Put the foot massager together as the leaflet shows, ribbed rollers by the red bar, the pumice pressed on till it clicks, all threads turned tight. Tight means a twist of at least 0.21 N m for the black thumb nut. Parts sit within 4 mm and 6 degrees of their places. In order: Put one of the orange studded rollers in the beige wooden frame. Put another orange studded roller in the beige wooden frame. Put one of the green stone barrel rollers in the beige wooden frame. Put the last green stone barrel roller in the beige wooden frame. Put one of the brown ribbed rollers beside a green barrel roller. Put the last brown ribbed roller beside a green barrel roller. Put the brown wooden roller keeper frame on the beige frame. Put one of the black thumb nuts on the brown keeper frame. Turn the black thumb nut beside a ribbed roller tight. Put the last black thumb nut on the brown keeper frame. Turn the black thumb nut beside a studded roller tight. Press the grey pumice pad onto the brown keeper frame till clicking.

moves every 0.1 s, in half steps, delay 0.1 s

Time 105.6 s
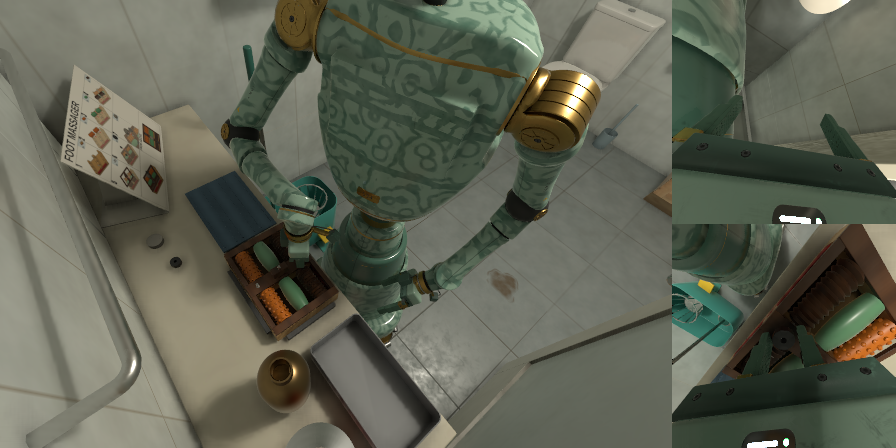C556 R484699354500600500504500400036e443646414 L547748350424565495476465410110e622651372

R498500501500492500500
R498500501500456500500
R500500500500414500500
R500500500500394500500
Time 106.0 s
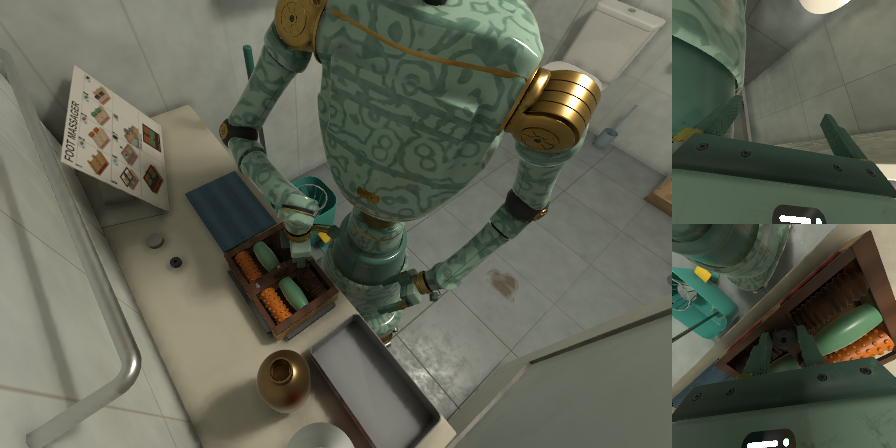C556 R483699354500600500516500401036e443645414 L547748350424565495476465410110e622651372

R500500500502392499500
R501498502502390499500
R498498501500390500500
R498500501500390500500
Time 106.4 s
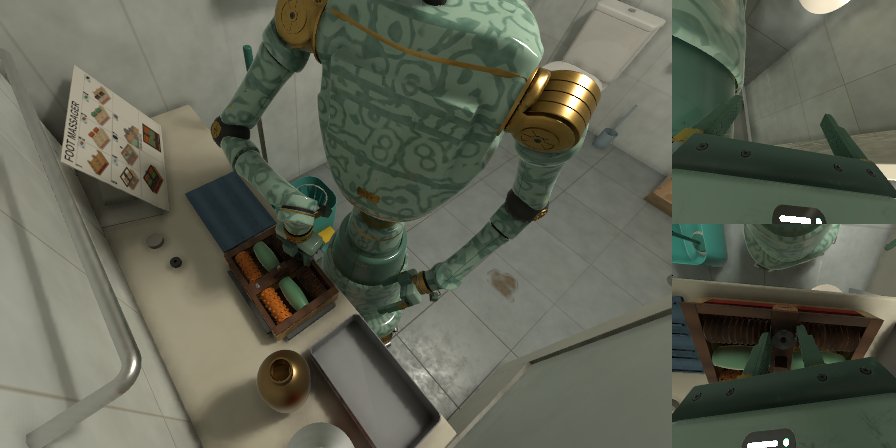C556 R484699354500600500587500451036e439642411 L547748350424565495476465410110e622651372

R500500500500388500500
R500500500500390500500
R500500500500390500500
R501500502502390499500
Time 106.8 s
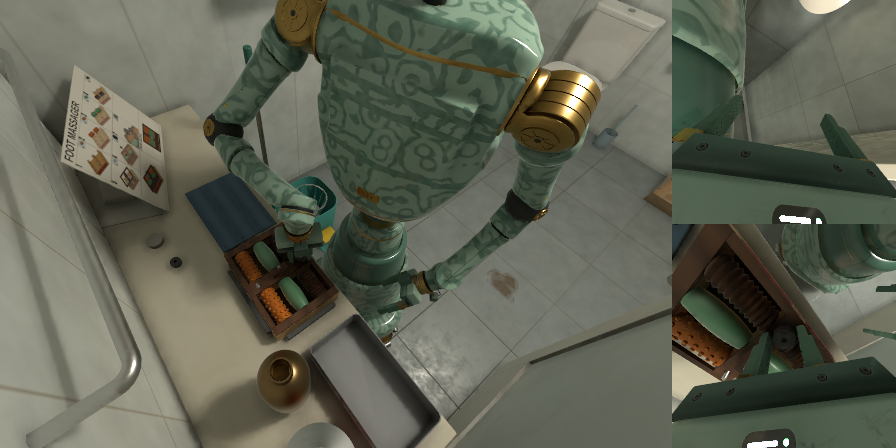C556 R483699354500600499596500529036e436638408 L547748350424565495476465410110e622651372

R500498500502390499500
R500500500500390500500e493490490
R500500500500392500500
R498500501500390500500
